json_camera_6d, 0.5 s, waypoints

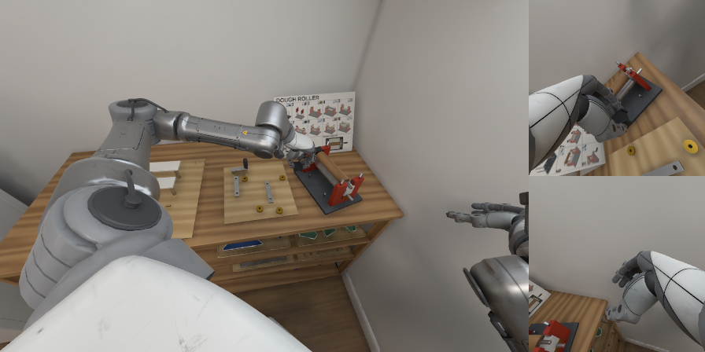R 465 83 442, -11 -3 99, 99 -11 11, 50, tips 13 18 134, 25 84 135, 6 84 136, -11 84 132. L 120 -40 689, -4 55 84, -98 15 -14, 24, tips 15 -31 134, 26 -70 136, 6 -72 135, -11 -65 131. Base. Head 36 47. Camera 689, 0 -68 -73
{"right": {"position": [0.465, 0.083, 0.442], "rotation": [-0.101, -0.994, -0.045, 0.989, -0.106, 0.106], "gripper": 0.050, "thumb": [0.013, 0.018, 0.134], "index": [0.025, 0.084, 0.135], "middle": [0.006, 0.084, 0.136], "ring": [-0.011, 0.084, 0.132]}, "left": {"position": [0.120, -0.040, 0.689], "rotation": [0.196, 0.825, -0.531, -0.980, 0.145, -0.137], "gripper": 0.024, "thumb": [0.015, -0.031, 0.134], "index": [0.026, -0.070, 0.136], "middle": [0.006, -0.072, 0.135], "ring": [-0.011, -0.065, 0.131]}, "base": [0.000, 0.000, 0.000], "head": [0.630, 0.819]}

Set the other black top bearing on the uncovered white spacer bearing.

{"right": {"position": [0.465, 0.084, 0.442], "rotation": [-0.101, -0.994, -0.047, 0.989, -0.106, 0.107], "gripper": 0.050, "thumb": [0.013, 0.018, 0.134], "index": [0.025, 0.083, 0.136], "middle": [0.006, 0.083, 0.135], "ring": [-0.011, 0.084, 0.132]}, "left": {"position": [0.180, -0.039, 0.661], "rotation": [-0.374, 0.783, -0.497, -0.925, -0.275, 0.262], "gripper": 0.010, "thumb": [0.017, -0.054, 0.127], "index": [0.023, -0.055, 0.131], "middle": [0.006, -0.064, 0.132], "ring": [-0.011, -0.066, 0.132]}, "base": [0.000, 0.000, 0.001], "head": [0.628, 0.819]}
